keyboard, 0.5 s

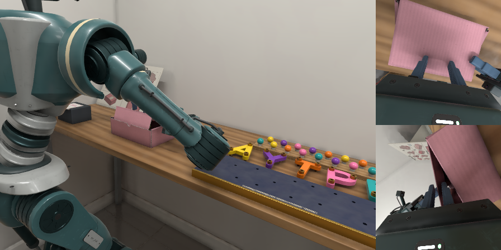R -98 300 983, -61 14 78, -15 94 -30, 18. L -184 275 1018, 5 100 8, 84 0 -54, 50. Base. Camera 408, 2 31 95, 100 -7 0

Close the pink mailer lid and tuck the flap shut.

R> d29 r27 s38 k4 q3 l6 x1 L> a6 f19 s9
